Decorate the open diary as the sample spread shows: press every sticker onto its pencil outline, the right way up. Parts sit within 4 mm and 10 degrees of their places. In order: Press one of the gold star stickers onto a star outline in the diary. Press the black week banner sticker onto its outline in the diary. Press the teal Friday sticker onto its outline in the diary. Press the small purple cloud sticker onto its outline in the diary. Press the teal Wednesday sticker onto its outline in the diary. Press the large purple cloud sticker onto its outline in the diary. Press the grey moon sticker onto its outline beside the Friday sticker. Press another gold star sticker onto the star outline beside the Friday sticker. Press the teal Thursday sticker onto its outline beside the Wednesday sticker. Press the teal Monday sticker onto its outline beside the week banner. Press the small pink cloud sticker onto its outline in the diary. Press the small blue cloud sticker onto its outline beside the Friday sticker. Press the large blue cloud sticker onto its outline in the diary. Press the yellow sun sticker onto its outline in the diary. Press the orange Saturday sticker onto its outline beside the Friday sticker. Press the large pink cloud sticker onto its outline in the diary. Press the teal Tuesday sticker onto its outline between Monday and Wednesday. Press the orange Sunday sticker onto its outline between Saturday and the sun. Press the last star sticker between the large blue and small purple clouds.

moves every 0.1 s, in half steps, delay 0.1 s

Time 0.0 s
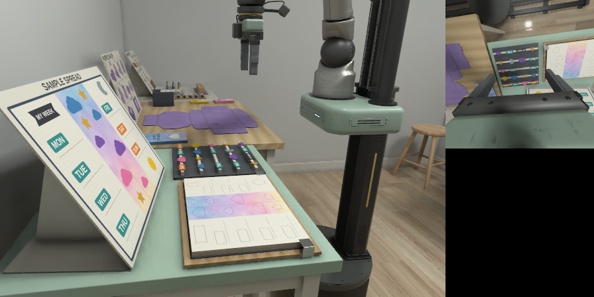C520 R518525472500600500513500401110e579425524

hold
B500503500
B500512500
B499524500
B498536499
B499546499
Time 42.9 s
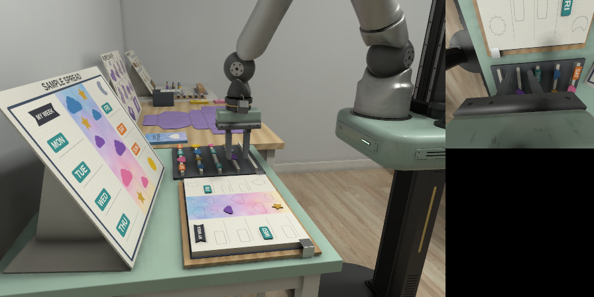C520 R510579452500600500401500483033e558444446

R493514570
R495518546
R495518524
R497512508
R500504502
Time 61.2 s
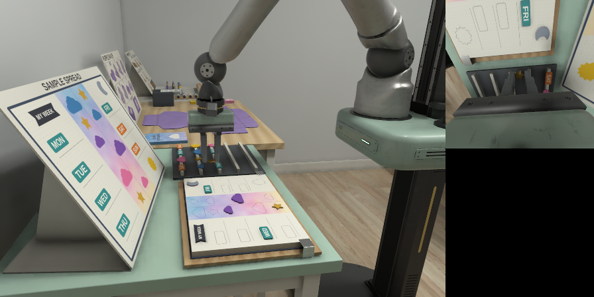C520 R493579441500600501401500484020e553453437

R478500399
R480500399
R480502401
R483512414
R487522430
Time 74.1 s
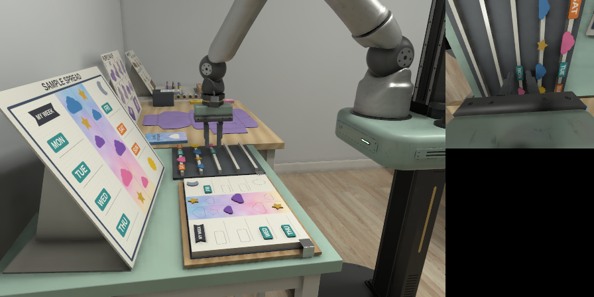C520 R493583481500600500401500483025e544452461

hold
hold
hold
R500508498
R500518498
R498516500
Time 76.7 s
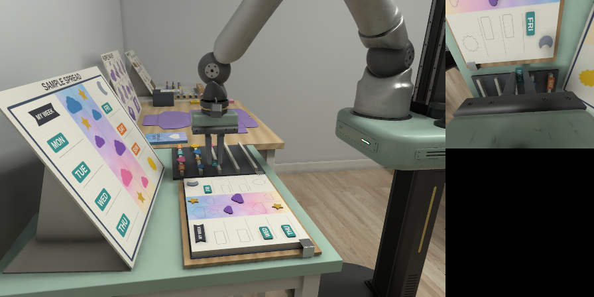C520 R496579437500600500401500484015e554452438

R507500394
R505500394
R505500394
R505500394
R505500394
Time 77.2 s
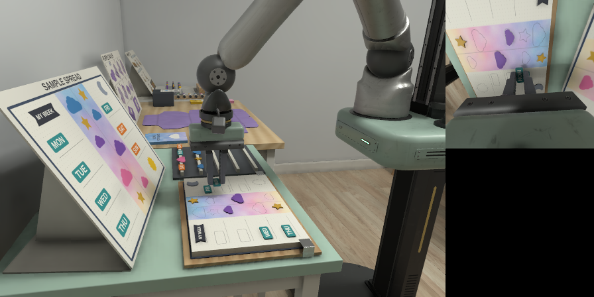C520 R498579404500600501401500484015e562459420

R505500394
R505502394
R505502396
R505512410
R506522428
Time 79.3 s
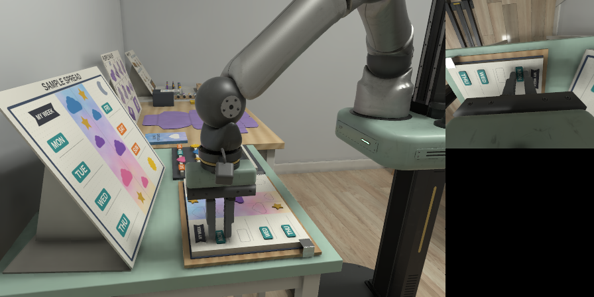C520 R500584369500600500401500484001e565475406

hold
R500502500
R500510500
R500516500
R500512500
hold
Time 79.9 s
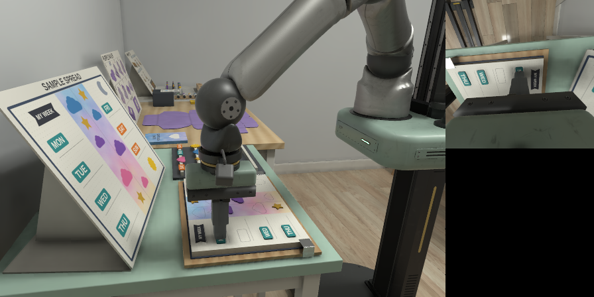C520 R500585369500600500401500483000e565475406

hold
R500496500
R499482506500500500526
R497472530
R496472558
R493480584
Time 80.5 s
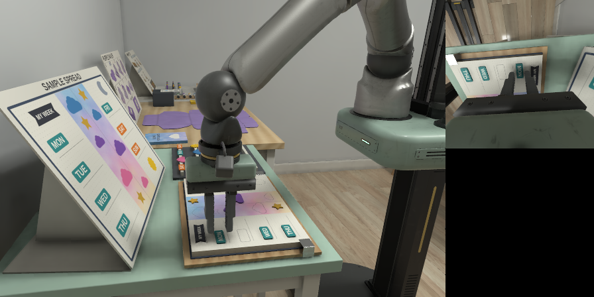C520 R499581374500600500401500483026e565469409

R493488600e496456536
R495494608
R495498608
R492500610
R493500608
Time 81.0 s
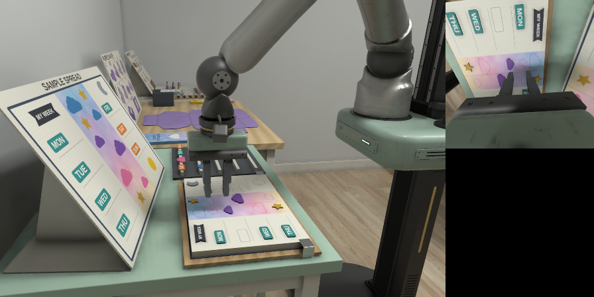C520 R498579399500600500401500483026e563460418

R493500608
R493500608
R492500610
R493500608
R495500608
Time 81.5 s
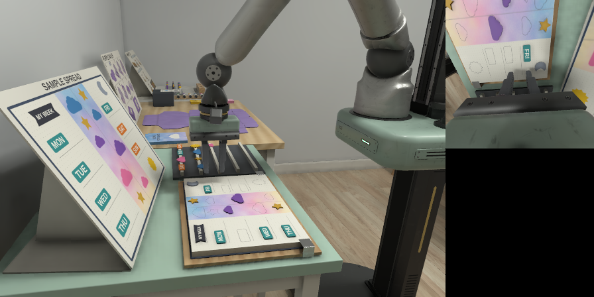C520 R495579429500600500401500483026e556453432

R493500608
R495500608
R493500608
R493500608
R493500608
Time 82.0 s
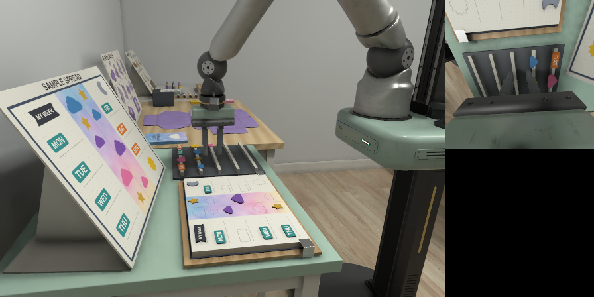C520 R493579459500600500401500483026e550450448

R495500608
R493502606
R494506592
R496512574
R497518548
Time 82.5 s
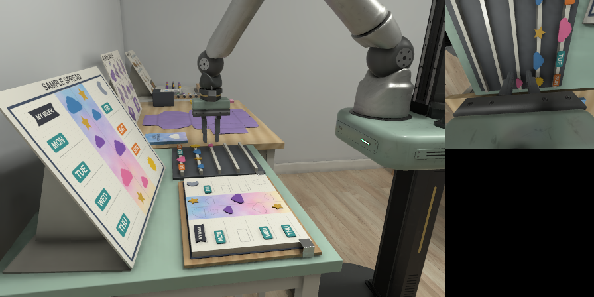C520 R491580490500600500401500483026e543452467

R497520526
hold
R500502502
hold
hold
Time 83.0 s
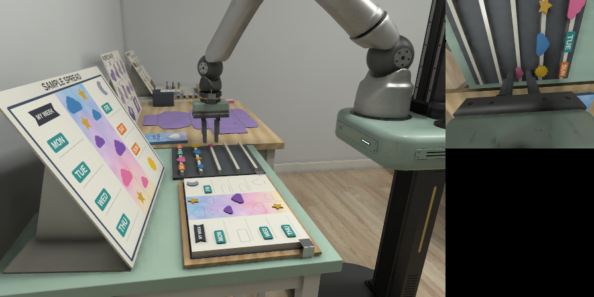C520 R491583495500600500401500483026e541453469

R500510500
R500518500
R498516500
R500508500
hold
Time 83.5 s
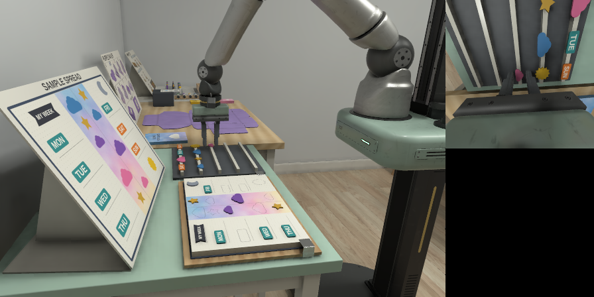C520 R491586495500600500401500483026e540455470

hold
R500500500500502500486
hold
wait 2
R498498500
R498490500
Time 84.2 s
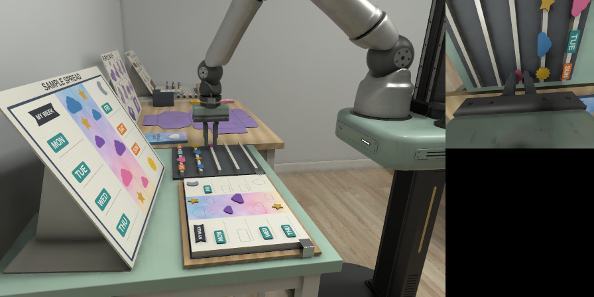C520 R491586495500600500401500484016e540455470

R502480496
R511474475
R519474450
R528480427
R535488413
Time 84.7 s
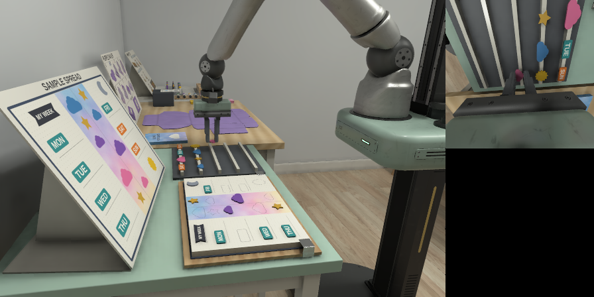C520 R493581490500600500401500484016e544451466

R536494407
R536498407
R536500407
R536500405
R536500405
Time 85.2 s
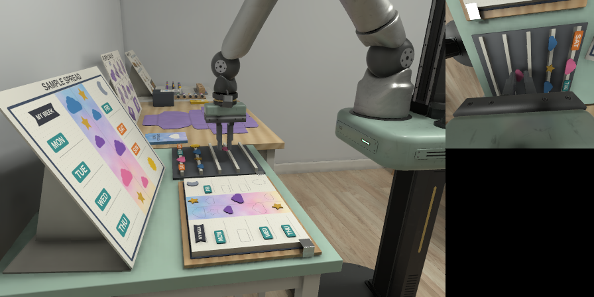C520 R504579462500600500401500484016e555445449

R536500405
R538500407
R536500407
R536500407
R536500407
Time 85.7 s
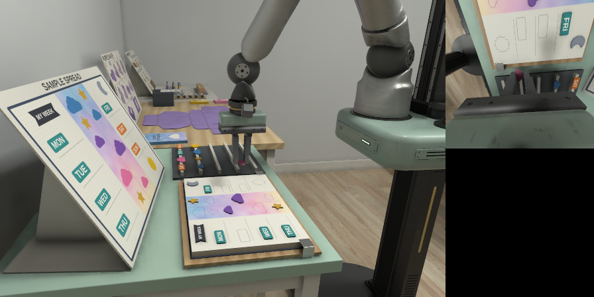C520 R513579438500600500401500484016e563444438

R536500407
R536502409
R530512421
R525522436498498500500
R515524457
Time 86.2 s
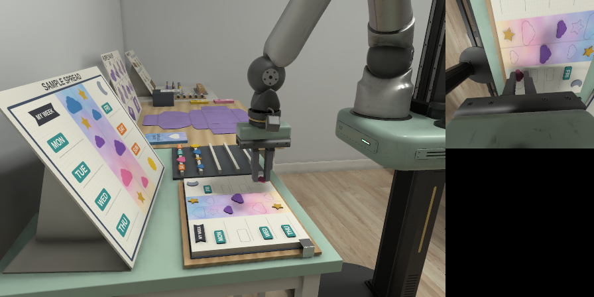C520 R523580414500600500401500484016e573446425

R508520479
R505512490
hold
hold
R498500502
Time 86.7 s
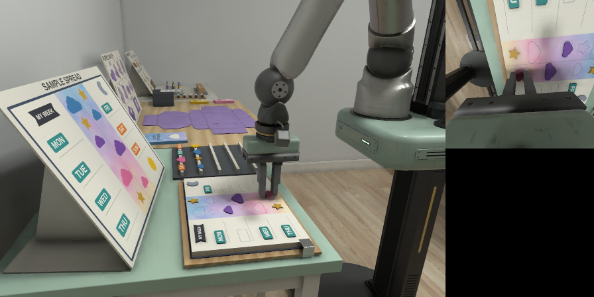C520 R526584407500600499401500484016e573449421

hold
hold
R500506500502500500500
R500510500502500500510
R500506500500500500503
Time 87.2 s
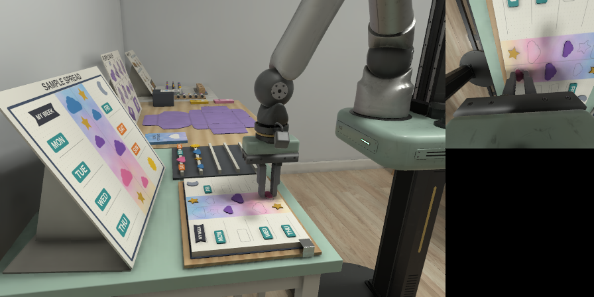C520 R526585408500600500401500484016e572450421

R500502500500500500496
hold
R500498500
R500492500
R502488500
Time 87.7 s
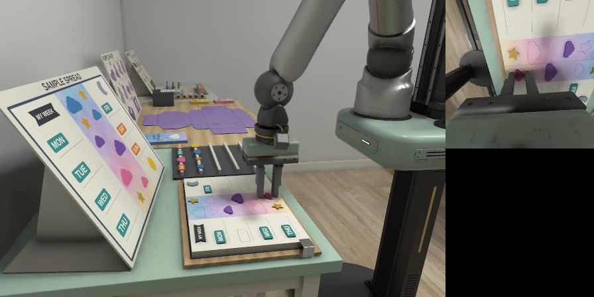C520 R526585408500600500401500484022e572450420

hold
R500498500
R500500500500500500478
R500500500
hold
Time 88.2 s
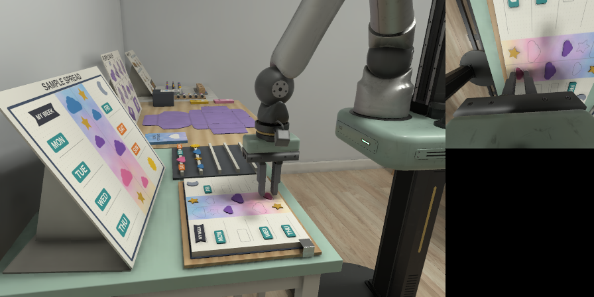C520 R526584408500600500401500484000e573449421

hold
R500502500
R500508500
R500516500
R500512500
hold
